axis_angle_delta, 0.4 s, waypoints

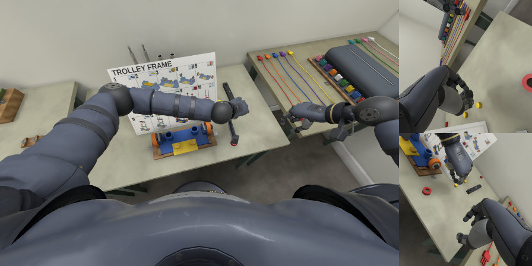R 381 -350 143, 0 0 -100, 77 64 0, 17, tips 15 25 124, 15 69 125, 7 44 74, -10 40 66, -22 39 59. L 480 -162 82, 44 5 -89, -35 93 -12, 9, tips 15 -29 124, 16 -61 125, 7 -45 64, -10 -42 57, -21 -41 52. Base. Head 0 63. Camera 113 -1 612, 45 0 -89, 0 -100 0

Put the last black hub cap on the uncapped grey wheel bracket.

right position: 0.0 0.0 0.0; gripper: 1.7; thumb: -0.1 0.0 0.0; index: 0.0 0.0 0.0; middle: 0.0 0.0 0.0; ring: 0.0 0.0 0.0; little: 0.0 0.0 0.0
left position: 0.9 4.2 7.4; rotation: -0.83 0.36 0.43 17.2; gripper: 0.0; thumb: 0.1 -1.2 -0.3; index: 0.1 1.1 -0.3; middle: 0.0 0.0 -0.1; ring: 0.0 0.0 0.0; little: 0.1 0.0 0.0
